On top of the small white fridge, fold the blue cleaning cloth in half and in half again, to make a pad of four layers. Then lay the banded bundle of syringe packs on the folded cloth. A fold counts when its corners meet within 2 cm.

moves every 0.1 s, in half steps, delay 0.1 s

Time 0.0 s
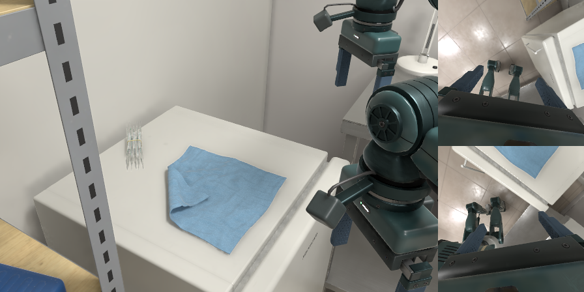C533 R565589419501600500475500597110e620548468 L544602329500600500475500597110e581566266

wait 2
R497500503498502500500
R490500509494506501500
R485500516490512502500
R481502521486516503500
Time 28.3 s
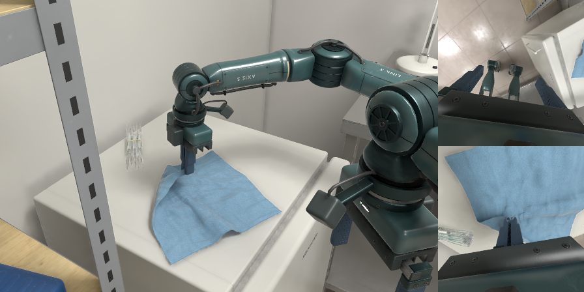C533 R485642436494600500564504423003e561585457 L544602329500600500475500597110e582566266

R509488527501468506500
R509490527501466506500
R509490527503466505500
R509492527503466505500
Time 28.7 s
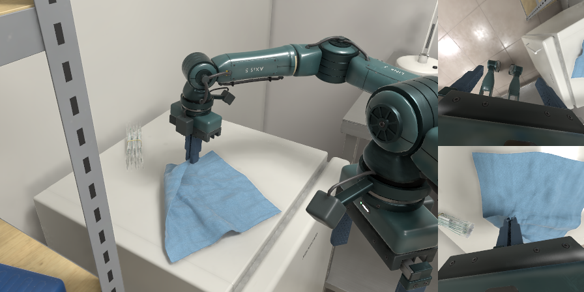C533 R487639442489599499581508443003e566585462 L544602329500600500475500597110e582566266

R509496527501466506500
R509498527501468504500
R509500527503468503500
R509502527503466505500
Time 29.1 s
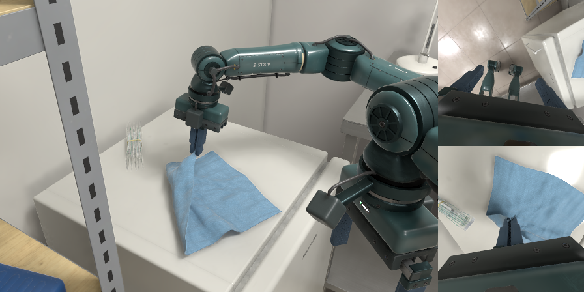C533 R488638448486599498593512465003e570587466 L544602329500600500475500597110e582566266

R511506526501466506500
R511508526501466506500
R509510527503466505500
R509510527503466505500
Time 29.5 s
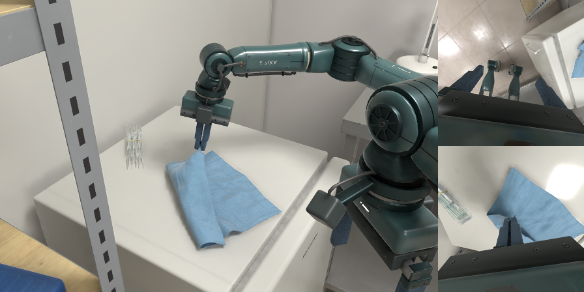C533 R491639454483598495598517491003e575589470 L544602329500600500475500597110e582566266

R509512527501466506500
R509514527501466506500
R509518527503466505500
R509518527503468505500
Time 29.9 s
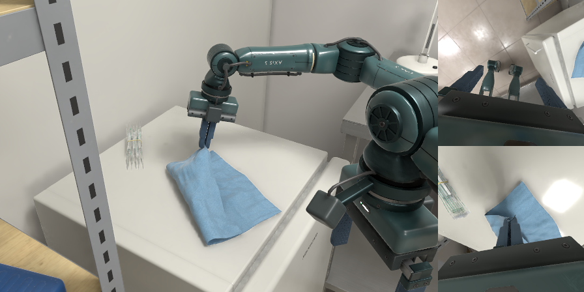C533 R493642460480598492596521517003e579591472 L544602329500600500475500597110e582566266

R511520526501466506500
R509522527501466504500
R508524525503470503500
R507522521503472505500
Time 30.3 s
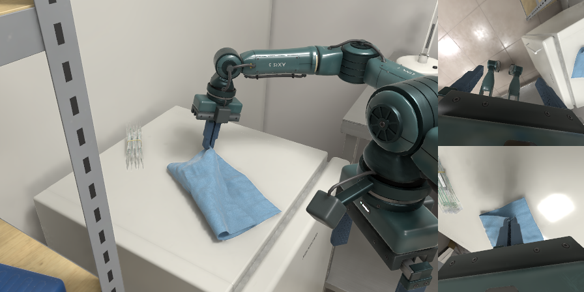C533 R495647466479597488588524541003e582592474 L544602329500600500475500597110e582566266

R506516517501478504500
R503510512500486502500
R501506506
hold
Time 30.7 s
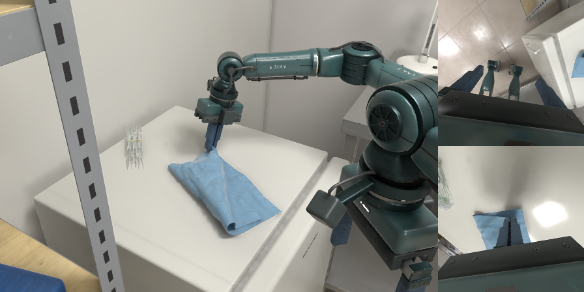C533 R496650469478597486581526553003e583593475 L544602329500600500475500597110e582566266

hold
hold
R500512500
R502522501
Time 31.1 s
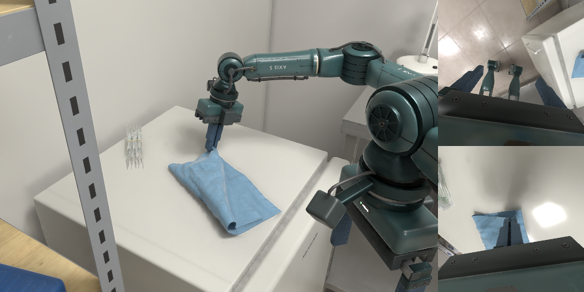C533 R496651469478597486581526553003e583593475 L544602329500600500475500597110e582566266

R503526503
R503522503500500500517
R502512501
R500504500
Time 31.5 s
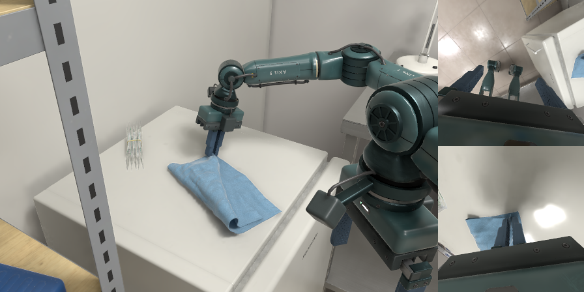C533 R496656469478597486581526553017e583594475 L544602329500600500475500597110e582566266

hold
hold
hold
hold
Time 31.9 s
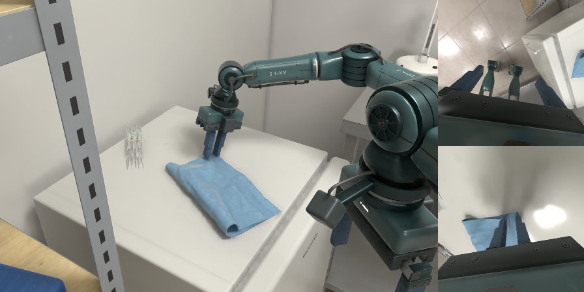C533 R496656469478597486581526553020e583594475 L544602329500600500475500597110e582566266

R502484501
R506466500
R516456483501500498500
R525456461503500495503
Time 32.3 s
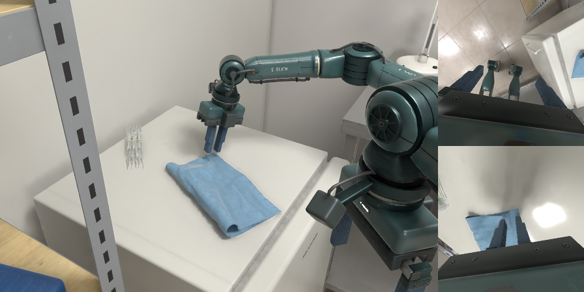C533 R498650468479597486581525553020e585593476 L544602329500600500475500597110e582566266

R531470436504500493500
R534484421506500490505
R536492413506500490500e500492498
R537494410506500490500e490490494
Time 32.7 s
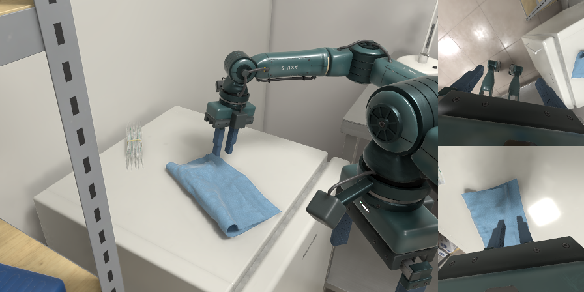C533 R505645452485598491582518554025e587592476 L544602329500600500475500597110e581565266

R537496408505500488500e485490489
R537496408505500488504e476490487
R537494408506500490500
R537494410506500490500
